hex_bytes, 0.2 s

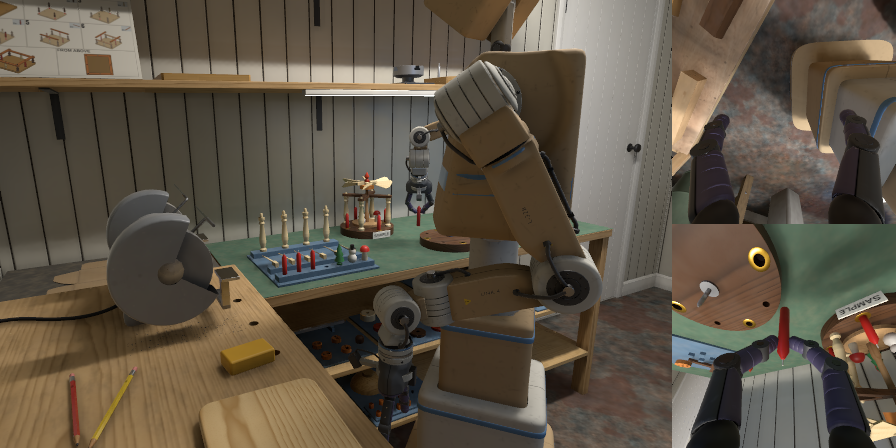R 304 360 1639, 10 87 48, -98 0 21, 9, tips 0 -13 146, 0 12 146. L 97 558 696, 0 100 0, 40 0 92, 126, tips 0 75 146, 0 -74 147. Base. Camera 1263, 0 24 97, 100 1 0

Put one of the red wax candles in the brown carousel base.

6A26719099037FD9A1FFF800800800800800800800800800800800800000800800800800800800800800800
